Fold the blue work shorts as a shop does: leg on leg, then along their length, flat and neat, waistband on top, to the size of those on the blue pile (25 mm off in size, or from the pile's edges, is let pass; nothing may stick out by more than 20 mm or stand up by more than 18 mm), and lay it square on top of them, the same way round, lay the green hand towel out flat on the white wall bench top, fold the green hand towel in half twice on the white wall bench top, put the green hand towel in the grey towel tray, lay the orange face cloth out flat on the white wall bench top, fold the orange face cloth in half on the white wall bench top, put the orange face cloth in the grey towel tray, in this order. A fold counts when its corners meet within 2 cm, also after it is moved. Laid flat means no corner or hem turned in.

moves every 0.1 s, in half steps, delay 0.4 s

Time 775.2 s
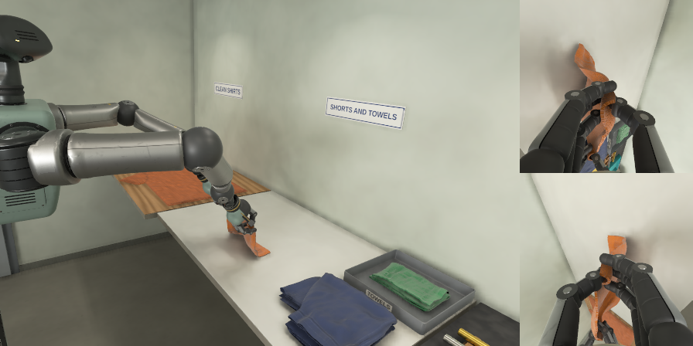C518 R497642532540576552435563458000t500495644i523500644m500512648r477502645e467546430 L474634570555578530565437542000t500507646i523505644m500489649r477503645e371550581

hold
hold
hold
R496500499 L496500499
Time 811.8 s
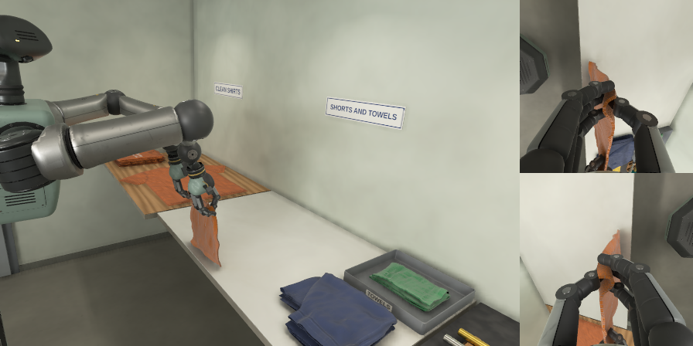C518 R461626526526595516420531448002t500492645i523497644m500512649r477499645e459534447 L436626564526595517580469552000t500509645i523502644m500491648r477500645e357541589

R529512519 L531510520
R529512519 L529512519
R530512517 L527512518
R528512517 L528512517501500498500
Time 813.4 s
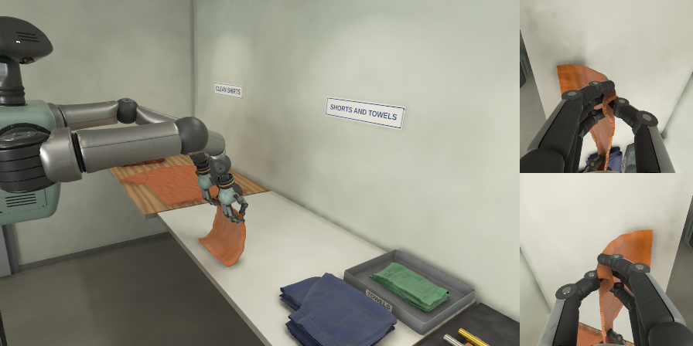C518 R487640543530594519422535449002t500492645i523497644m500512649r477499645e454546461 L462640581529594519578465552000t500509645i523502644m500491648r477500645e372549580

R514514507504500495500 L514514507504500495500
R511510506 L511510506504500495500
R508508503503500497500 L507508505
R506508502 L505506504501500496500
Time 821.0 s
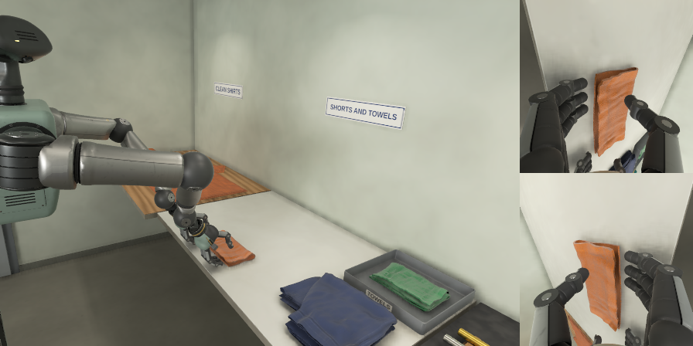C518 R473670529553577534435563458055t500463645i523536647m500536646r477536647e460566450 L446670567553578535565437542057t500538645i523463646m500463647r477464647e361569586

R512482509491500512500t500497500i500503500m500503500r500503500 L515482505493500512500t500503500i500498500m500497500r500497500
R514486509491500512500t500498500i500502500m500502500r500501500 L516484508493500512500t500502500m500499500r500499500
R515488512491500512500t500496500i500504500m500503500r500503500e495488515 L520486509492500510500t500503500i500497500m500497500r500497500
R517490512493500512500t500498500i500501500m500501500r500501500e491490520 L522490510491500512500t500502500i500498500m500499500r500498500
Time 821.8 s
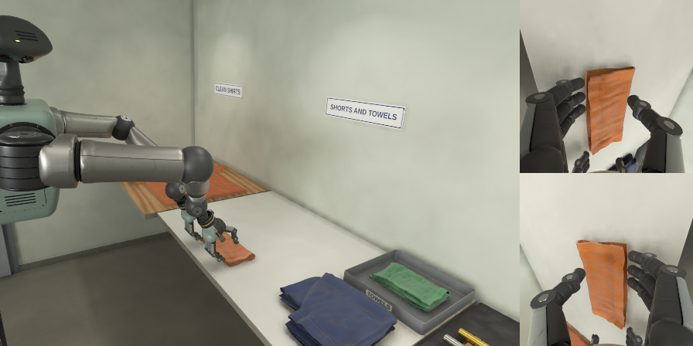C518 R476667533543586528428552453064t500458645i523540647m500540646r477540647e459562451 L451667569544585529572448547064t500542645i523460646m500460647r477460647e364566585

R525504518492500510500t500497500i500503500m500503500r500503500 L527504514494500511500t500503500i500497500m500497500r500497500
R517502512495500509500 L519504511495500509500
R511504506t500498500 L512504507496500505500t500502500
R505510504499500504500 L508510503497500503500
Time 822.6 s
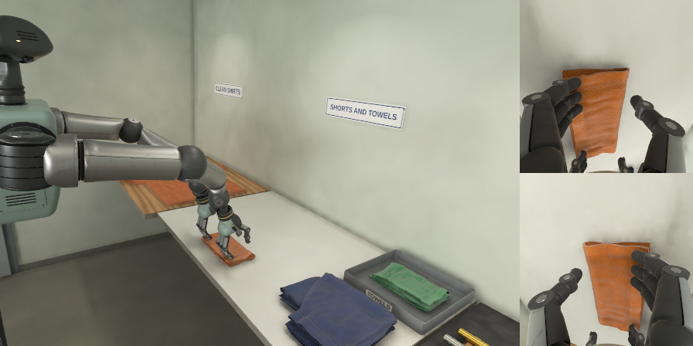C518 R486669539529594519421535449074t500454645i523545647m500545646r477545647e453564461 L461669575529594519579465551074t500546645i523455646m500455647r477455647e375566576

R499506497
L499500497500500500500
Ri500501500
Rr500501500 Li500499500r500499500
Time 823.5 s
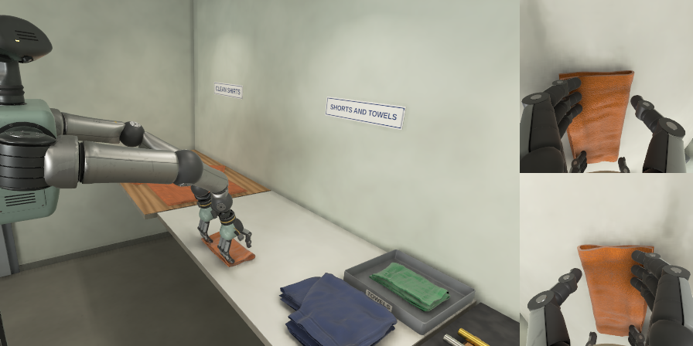C518 R487674540527595518421533448074t500453645i523545647m500545646r477545647e451568464 L462673576527595518579468552074t500547645i523455646m500455647r477455647e377569573

R482500479i500502500 L483500483r500498499e499496502
R480500478r500502500 L482500481m500498500
R481500476 L482500479
R479502475 L482500479i500498500r500498500
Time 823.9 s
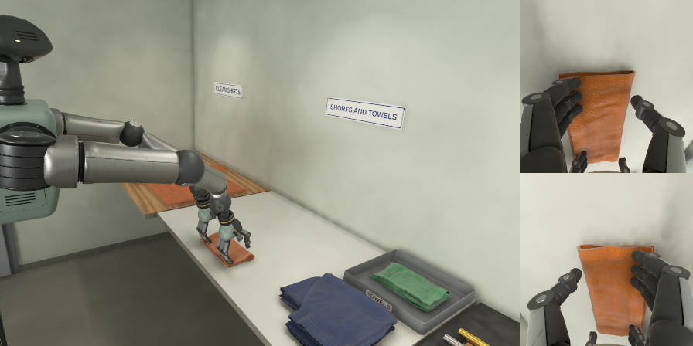C518 R486674539527595518421533448074t500453645i523545647m500545646r477545647e452568462 L461673574527595518579468551074t500547645i523455646m500455647r477455647e377569574

R479502475m500502500 L482500481
R480502478 L481500482i500498501
R482502479m500502499r500502500 L481500482r500498501
R483502481 L485500484
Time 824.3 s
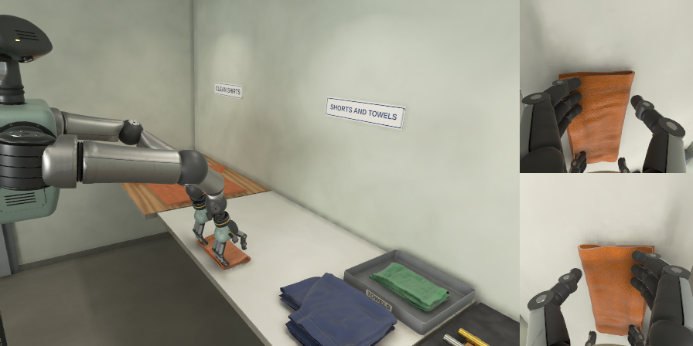C518 R481673534527594518421533448074t500453645i523545647m500545647r477545647e456566457 L457673570527595518579467551074t500547645i523455646m500455646r477455646e375568576

R485502482498500499500 L486500484i500499500
R488500485 L489500490
R491500490 L492500493r500499500
R494498494i500502500m500502500 L495498496
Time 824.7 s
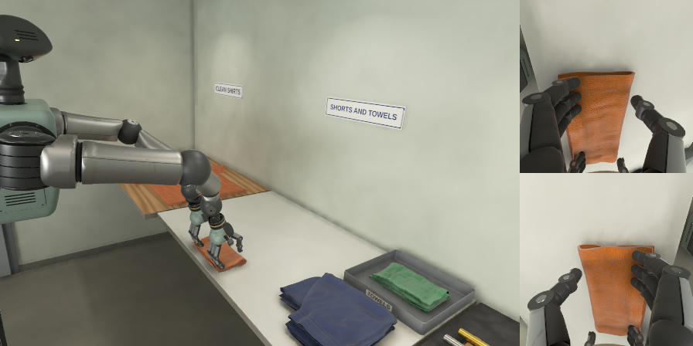C518 R478674530527594519421533449074t500453645i523545647m500545647r477545647e458565453 L453673566527595518579467551075t500547645i523454647m500454646r477454646e373568577

R496492494 L497492497
R497484497 L497484497
R497478497i500501500r500502500 L497478497r500499500
R497474497i500499500m500499500r500499500 L496474499i500500499m500501500r500501500
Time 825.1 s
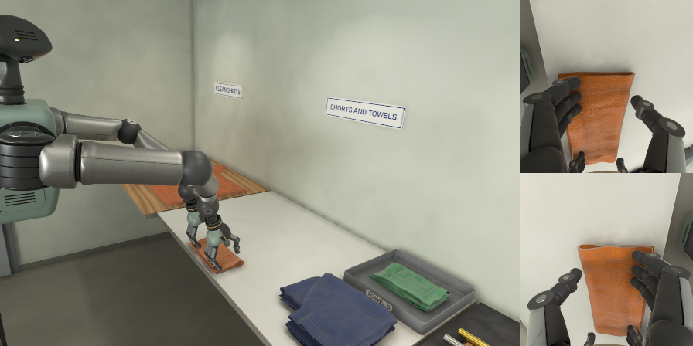C518 R476674528527595518421532448075t500453645i523545647m500545646r477545647e458565452 L452673564527595518579468551075t500547645i523454647m500454646r477454647e373568578

R497476497r500499500 L498476499i500501500m500501500
R498484499 L499484497i500501500
hold
hold
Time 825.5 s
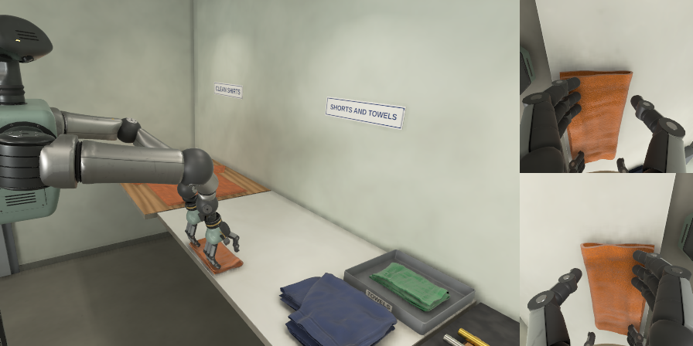C518 R475671528527595518421532448076t500453645i523547647m500547646r477547647e459563451 L451671564527595518579468551076t500547645i523454647m500454647r477453647e372566579

hold
R499498497
hold
R494498494499500502500t500496500i500503500m500503500r500503500 L493498495499500502500t500504500i500496500m500497500r500497500
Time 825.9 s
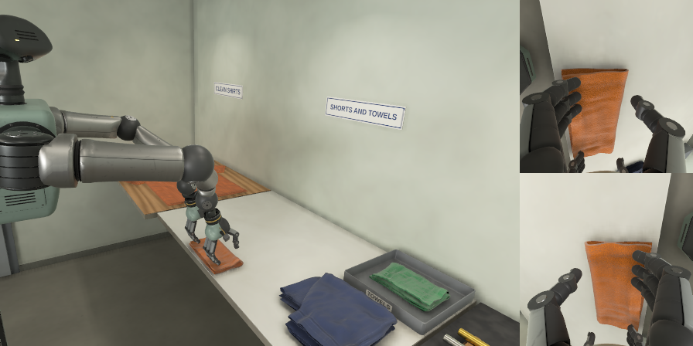C518 R475668527527595518421532448075t500453645i523546647m500546646r477546647e460562451 L451667564527595518579467551075t500547645i523454647m500454647r477454647e372565579

R486498486499500504500 L484498492497500503500
R481498482499500504500t500496500i500503500m500503500r500503500 L479500488496500505500m500497500
R478500479496500505500t500495500i500505500m500505500r500505500 L473502486496500505500t500505500i500496500m500495500r500495500
R477502481t500497500i500502500m500502500r500502500 L474502484t500503500i500498500m500497500r500497500
R479504482499500504500t500495500i500505500m500505500r500505500 L475504487499498504500t500505500i500495500m500495500r500495500
R481506482t500498500i500501500m500501500r500501500 L477506487t500502500i500498500m500499500r500499500
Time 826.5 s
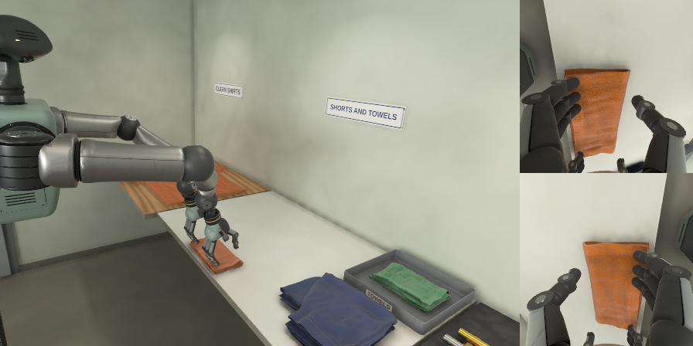C518 R474668526526595517420531448079t500451645i523548647m500548646r477548647e460561450 L450668563526595517580469552079t500549645i523452647m500453647r477452647e371565580

R482506485t500496500i500504500m500504500r500504500e500502500 L479506486497500501500t500505500i500496500m500496500r500496500
R482508485t500498500i500501500m500501500r500501500e499500502 L481510489t500502500i500499500m500498500r500498500
R483512488t500496500i500504500m500504500r500504500 L483514489501500498500t500504500i500496500m500496500r500496500
R485520488501500498500t500498500i500502500m500502500r500502500 L483518489t500502500i500498500m500498500r500498500
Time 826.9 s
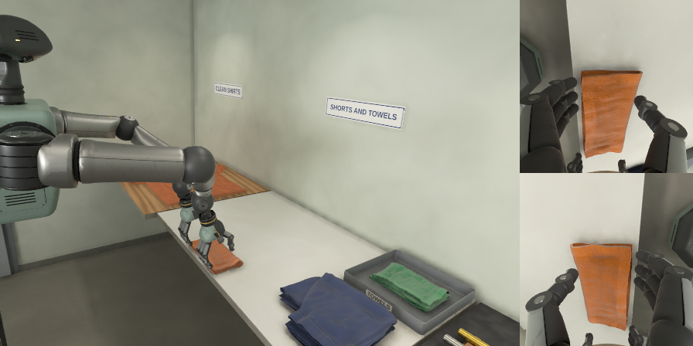C518 R469668522523596515420528447086t500447645i523551647m500551646r477551647e461562448 L444668561523596515580473553087t500553645i523449647m500449647r477449647e370565581

R485524488t500496500i500504500m500504500r500504500 L484524490503500499500t500504500i500497500m500497500r500497500
R487526489501500496500t500498500i500502500m500502500r500502500 L486526491503500497500
R490526492t500497500i500502500m500502500r500502500 L488524491i500498500m500498500
R491522495 L493520495
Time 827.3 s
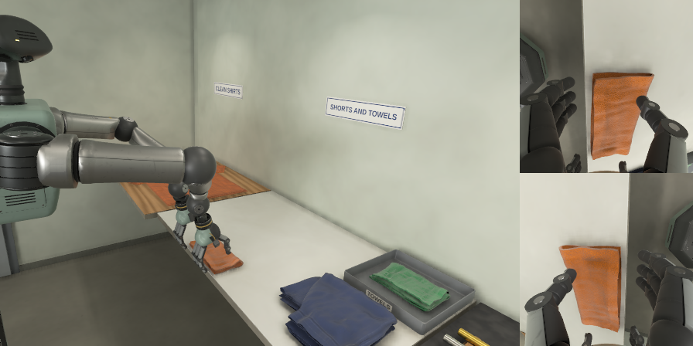C518 R465671519523596515420527447093t500444645i523555647m500555646r477555647e461563447 L440672558523596515580473553094t500556645i523445647m500445647r477445647e367567582

R495518496 L495520496
R497516497 L497516497
R497514497 L497512497
R496512499 L496510499
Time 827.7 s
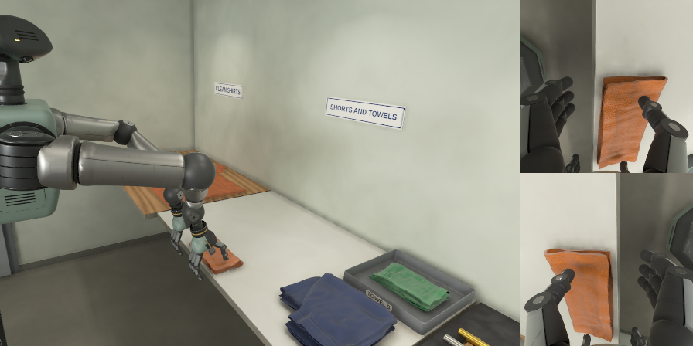C518 R463677518525596516420529448098t500442645i523557647m500557647r477557647e461566447 L438677557524596516580471553099t500559645i523443647m500443647r477443647e367570582

R498508499 L496508499
R499504497 L498504499
hold
L499500497
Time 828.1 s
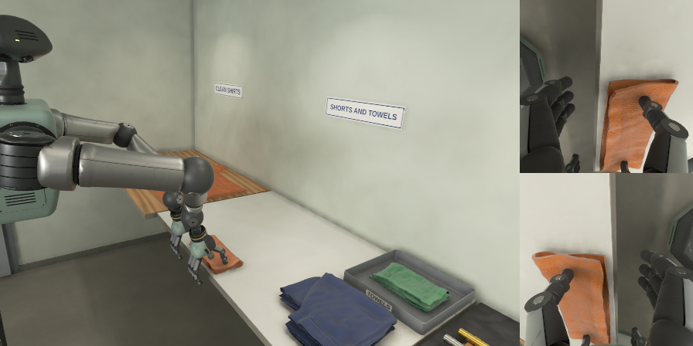C518 R462681517525596516420529448099t500440645i523557647m500557647r477557647e460569447 L437681556524596516580471553099t500559645i523443647m500442647r477443647e367573581

R497500497t500501500
L495500496e505496498
R493500495500500500500 L493500495501500498500
R491500495503500499500t500502500 L492500493t500499500
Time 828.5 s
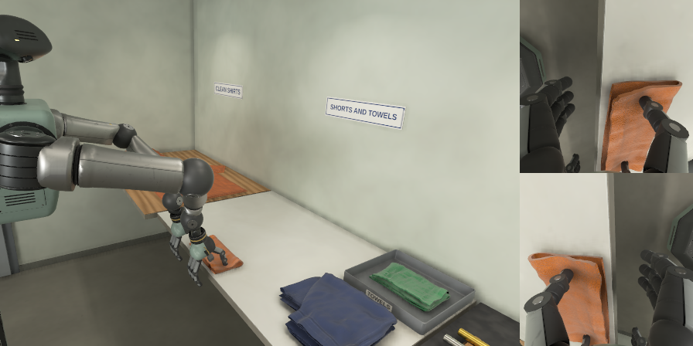C518 R462682517525596516420530448100t500439645i523557647m500557647r477557647e460569447 L437682556525596516580471552100t500560645i523443647m500442647r477443647e367573581

R490500492 L489500494
R488500491t500503500 L488500491500500500500t500498500
R486500491501500498500 L486500491501500498500
R485502488 L484500490
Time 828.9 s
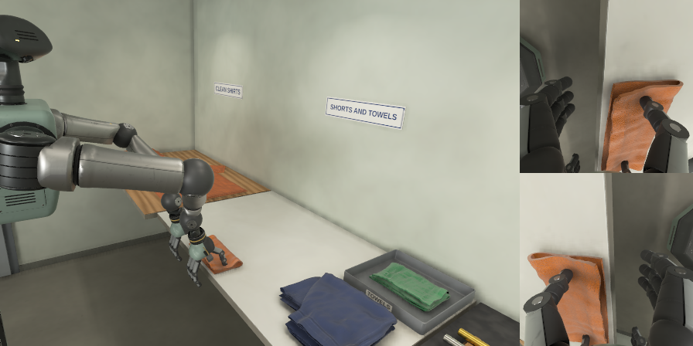C518 R462682517525595517420530448101t500439645i523557647m500557647r477557647e460569447 L436682556526595516580470552101t500561645i523443647m500442647r477443647e367573581

R483502488501500498500 L481500489501500498500t500498500
R481500487501500498500 L481500487503500499500
R479502486501500498500 L479502486503500499500
R480502484503500497500 L480502484501500496500
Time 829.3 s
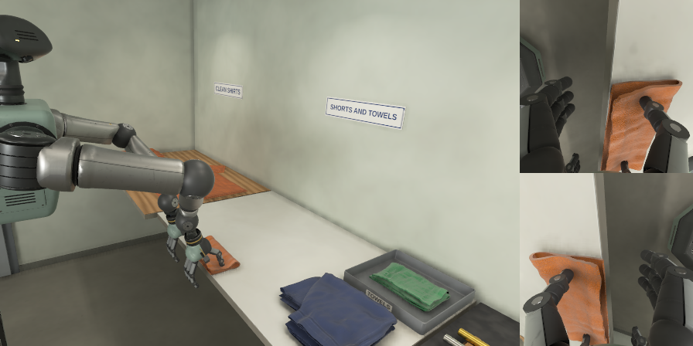C518 R459682515526595518421532448099t500440645i523557647m500557647r477557647e461570445 L433682554527595517579469552100t500560645i523443647m500442647r477443647e365573582

R476502483503500497500 L476500483501500496500
R481500489 L481500487
R491500495 L491500495
L496500499500500500500
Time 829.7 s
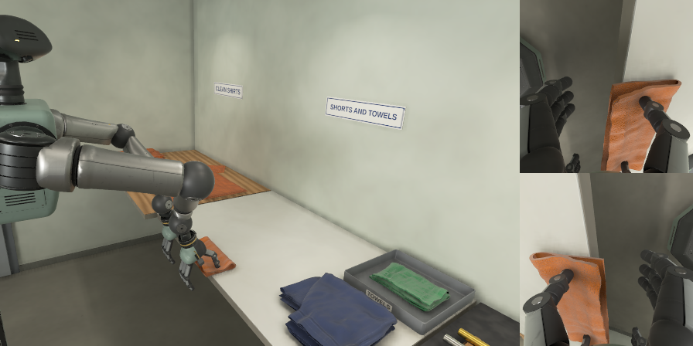C518 R455683512529594519421534449099t500440645i523557647m500557647r477557647e461571444 L429683551529594518579466552100t500560645i523443647m500442647r477443647e364574583

hold
hold
Lt500498501
hold
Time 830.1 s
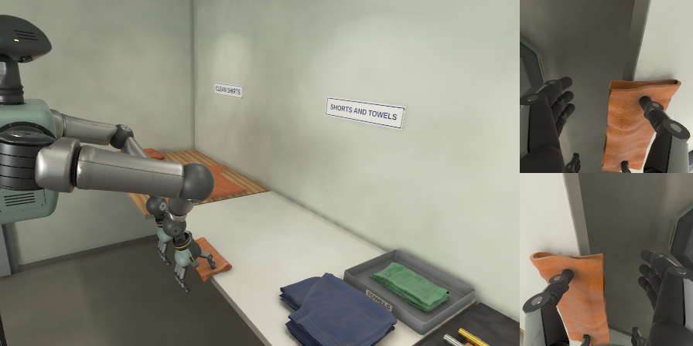C518 R452683511529594520422535449099t500440645i523557647m500557647r477557647e461571443 L427683550530594519578465551100t500560645i523443647m500442647r477443647e363575583

hold
Rt500502501
hold
hold
